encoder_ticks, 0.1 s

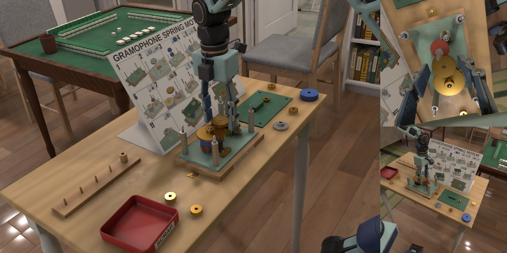R joints -27 35 -52 108 32 54 67, 480 -106 99, -1 -1 -100, -96 27 0, 62. Torso joints 280. Camera 189 698 611, 36 -77 -53, -92 -37 -10
1738,2441,1459,3272,2414,2664,2805,62,280

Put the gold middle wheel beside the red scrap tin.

1739,2443,1459,3269,2414,2665,2806,38,280
